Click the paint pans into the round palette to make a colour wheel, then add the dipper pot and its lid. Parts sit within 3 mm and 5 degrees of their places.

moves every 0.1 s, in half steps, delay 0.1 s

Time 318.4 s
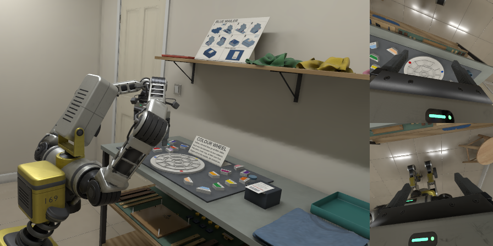C511 R476579529500600500574500432110e480550462 L454585609500600500426500568110e386552594

hold
R500496500 L500496500
R500488500e500488500 L500486500e500488500
R500474500e500472500 L500474500e500472500
R500462500e500462500 L500464500e498460501
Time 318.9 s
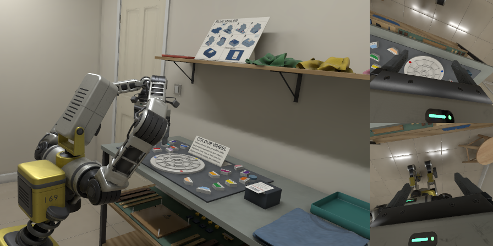C511 R476576529500600500574500432110e480547462 L454582609500600500426500568110e387549593

R500454500e498458501 L500454500e502458499
R500448500e497456503 L500448500e503458497
R500452500e499458502 L500452500e504460499
R500460500e500460500 L500458500e500460500
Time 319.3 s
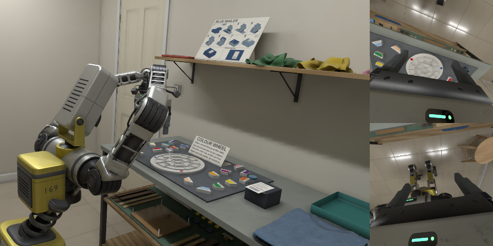C511 R476565529500600500574500432110e479538463 L453572609500600500427500568110e387540593

R500462500e500460500 L500460500e500460500
R500462500e500460500 L500462500e498460501
R500460500e500460500 L500462500e500460500
R500460500e500460500 L500462500e500460500
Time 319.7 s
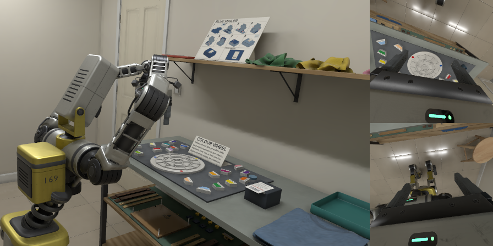C511 R476556529500600500574500432110e479529463 L453563609500600500426500568110e387532593

R500460500e500460500 L500460500e500460500
R500462500e500460500 L500460500e500460500
R500462500e500460500 L500460500e500460500
R500462500e500460500 L500462500e500460500
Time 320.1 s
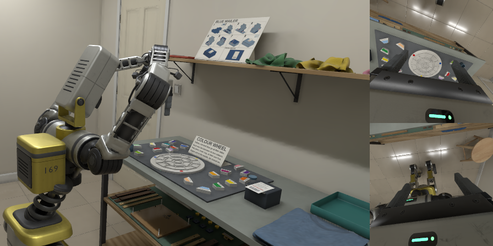C511 R476548529500600500574500432110e479520463 L453554609500600500427500568110e387523593

R500460500e500460500 L500460500e500460500
R500462500e502460499 L500462500e500460500
R500468500e503462497 L502470499e497460503
R500482500e503472497 L500482500e495468504
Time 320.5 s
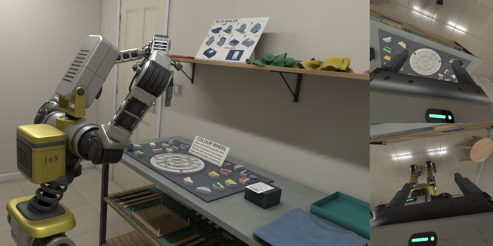C511 R476539529500600500574500432110e479511462 L454546609500600500426500568110e387514593

R500494500 Le497486503
L500498500
hold
hold
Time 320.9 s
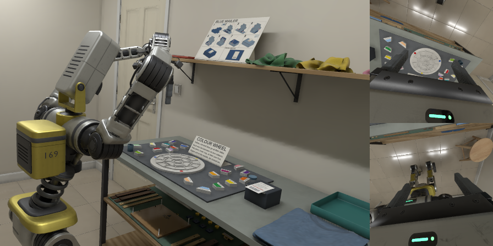C511 R476539529500600500573500432110e480510462 L454545609500600500426500568110e386512594

R500498500
B502500496
B505500488
B510500477
R502500499 B515500466
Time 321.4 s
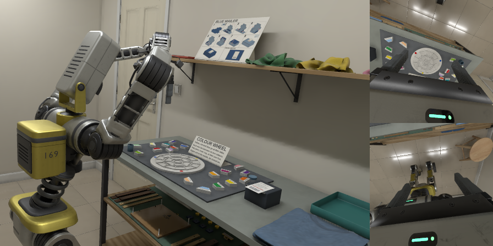C511 R477539528500600500572500430110e479510461 L457545608500600500428500570110e391512595

B520499456
L502500499 B524499447
B528498439
L502500499 B531498433
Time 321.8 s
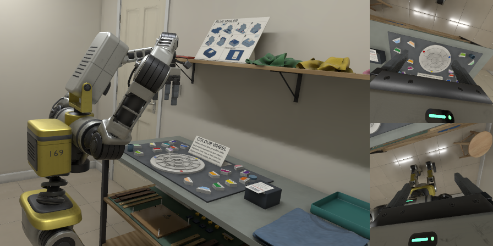C511 R486539522500600500561500421110e478510455 L477545605500600500439500579110e412512601

R501500498 B533498428
L502500499 B534498424
L501500498 B534497422
B535497421
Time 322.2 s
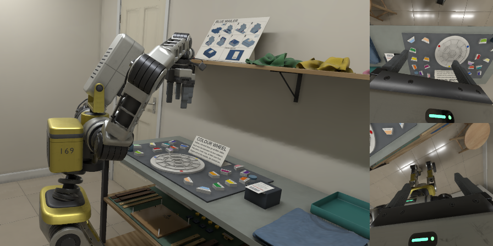C511 R497539511500600500542500409110e475510446 L507545593500600500458500591110e444512604

B535497422
B533498425
B531498430
B529498436
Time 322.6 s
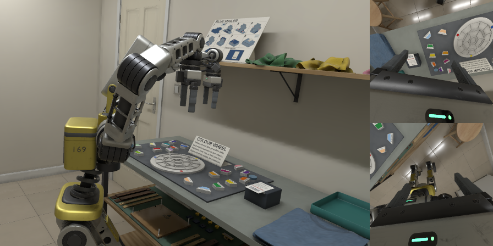C511 R506539496500600500520500402110e469510439 L535546574500600500480500598110e475512600

B526499443
B522499451
R499500502 L497498503 B518499460
B513499470
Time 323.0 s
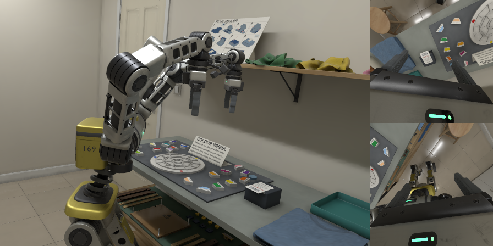C511 R511539485500600500503500400110e465510435 L552546557500600500497500600110e495512593

B508500481
L499500502 B503500492
R499498502
hold
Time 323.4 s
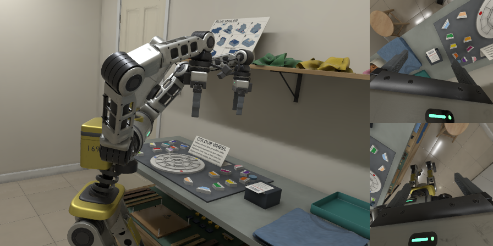C511 R511539482500600500499500400110e464510434 L556545551500600500501500600110e499512591

hold
hold
L508504514500494500460
L515510531500488500460
